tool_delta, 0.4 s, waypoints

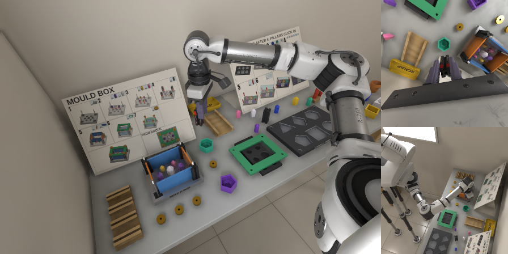R -4 414 522, 0 100 -1, -36 -1 -93, 23. Base. Camera 597, -7 67 74, 99 11 0

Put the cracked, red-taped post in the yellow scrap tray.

R503360514501500453477 B500500500
